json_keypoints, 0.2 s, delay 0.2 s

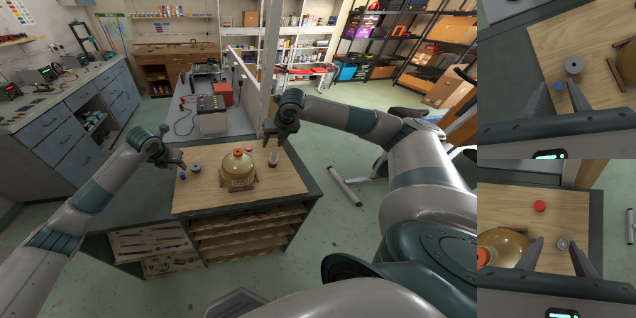R 602 -390 1043, 38 -11 -92, -29 -96 -1, 61. L 685 33 978, 40 -19 -90, -42 -91 0, 48. Camera 132 -33 1496, 67 -27 -69, -38 -93 0
{"right": {"points": [556.5, -376.8, 1153.2, 613.8, -351.3, 1043.2, 590.6, -428.5, 1042.8]}, "left": {"points": [637.4, 55.5, 1085.4, 670.7, 2.6, 977.5, 699.4, 63.9, 977.6]}}

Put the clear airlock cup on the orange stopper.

{"right": {"points": [557.8, -399.9, 1130.5, 615.3, -378.0, 1019.9, 587.8, -453.8, 1020.0]}, "left": {"points": [637.7, 55.7, 1085.1, 671.0, 2.9, 977.2, 699.6, 64.2, 977.3]}}
